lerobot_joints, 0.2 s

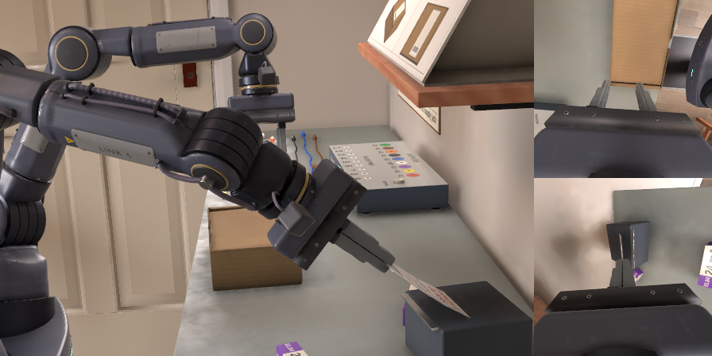R joints -13 22 -43 75 35 42 37, 630 -398 145, 76 9 -64, -64 -7 -77, 0. L joints -30 34 -24 58 8 91 -79, 535 94 137, 0 -26 -97, -100 0 0, 47. Torso joints 288. Base. Camera 449 -1258 483, 6 96 -26, 100 -8 -5
{"right_j1.pos": -13.4, "right_j2.pos": 21.7, "right_j3.pos": -43.2, "right_j4.pos": 74.6, "right_j5.pos": 35.5, "right_j6.pos": 41.7, "right_j7.pos": 36.7, "right_grip.pos": 0, "left_j1.pos": -30.4, "left_j2.pos": 34.5, "left_j3.pos": -23.6, "left_j4.pos": 57.9, "left_j5.pos": 8.0, "left_j6.pos": 90.5, "left_j7.pos": -79.2, "left_grip.pos": 43, "t1.pos": 288.4, "forward.pos": 0.0, "left.pos": 0.0, "turn_left.pos": 0.0}

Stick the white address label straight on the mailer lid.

{"right_j1.pos": -22.6, "right_j2.pos": 16.1, "right_j3.pos": -47.4, "right_j4.pos": 77.1, "right_j5.pos": 26.6, "right_j6.pos": 42.8, "right_j7.pos": 44.7, "right_grip.pos": 0, "left_j1.pos": -30.5, "left_j2.pos": 34.3, "left_j3.pos": -23.6, "left_j4.pos": 58.2, "left_j5.pos": 8.0, "left_j6.pos": 90.4, "left_j7.pos": -79.1, "left_grip.pos": 43, "t1.pos": 288.5, "forward.pos": 0.0, "left.pos": 0.0, "turn_left.pos": 0.0}
